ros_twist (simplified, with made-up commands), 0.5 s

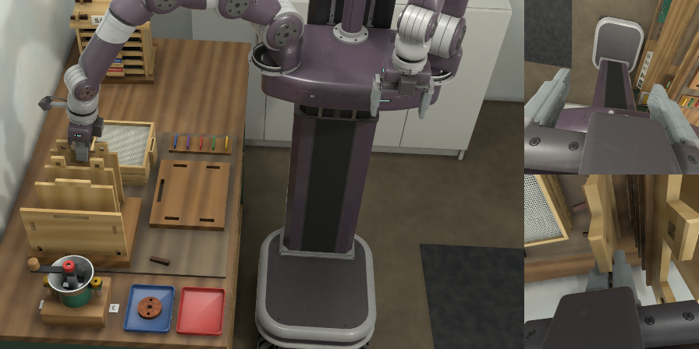R 269 -637 211, 0 -14 -99, 100 2 0, 9. L 273 86 413, 0 0 -100, 0 -100 0, 94. Base. Camera 1491 -186 1457, -69 -1 -72, -5 100 3

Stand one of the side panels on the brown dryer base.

right_twist: {linear: {x: -0.015, y: 0.048, z: 0.120}, angular: {x: 0.00, y: 0.00, z: -0.09}}
right_gripper: {position: 0.000}
left_twist: {linear: {x: 0.000, y: 0.000, z: 0.000}, angular: {x: 0.00, y: 0.00, z: 0.00}}
left_gripper: {position: 0.094}
cmd_vel: {linear: {x: 0.000, y: 0.000}, angular: {z: 0.000}}
